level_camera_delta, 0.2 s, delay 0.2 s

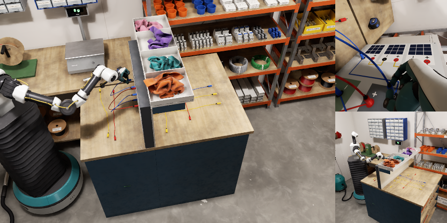R -298 1429 1611, 65 74 14, -21 0 98, 2, tips 18 34 107, 18 57 108, 7 45 62, -10 44 56, -22 43 50. Base. Camera 1691, -2 73 68, 100 3 0

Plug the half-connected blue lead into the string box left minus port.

R504500501498498507498t501513493i502488493m500500500r499500500l500500499 B500500500
